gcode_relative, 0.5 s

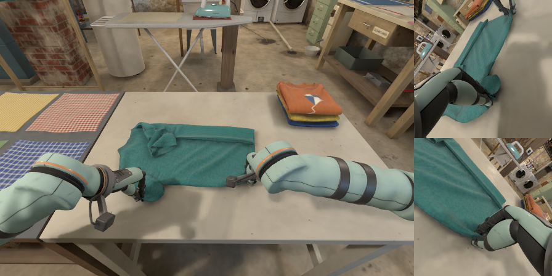R 522 -115 13, 0 0 -100, 100 -7 0, 1, tips 13 29 105, 20 42 105, 4 43 105. L 462 165 27, 0 0 -100, -87 50 0, 0, tips 12 -34 106, 16 -45 106, 4 -42 105. Base. Head 0 28. Camera 224 0 451, 72 0 -69, 0 -100 0

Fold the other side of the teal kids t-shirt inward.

T1 G91 G1 X5.9 Y-0.1 Z13.9 A0.0 B1.8 C-0.1 S0.0
T2 G91 G1 X22.1 Y-2.0 Z32.1 A1.1 B2.2 C5.1 S0.5
